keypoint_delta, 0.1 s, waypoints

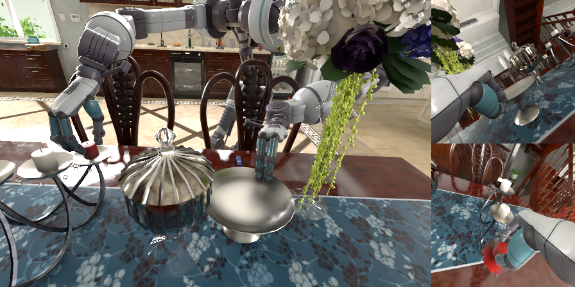R -334 286 486, 8 100 -5, -54 0 -84, 29, tips 21 29 153, 31 79 155, 6 79 155. L 137 337 445, -20 72 -66, 20 69 69, 0, tips 21 -47 153, 29 -62 154, 6 -68 155. Camera 441, 2 49 87, 100 -4 0

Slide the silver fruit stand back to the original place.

R500508501493500486508500510t501512498i500493498m499496499 L501499499500501502500502502t507470488i500518492m501508496
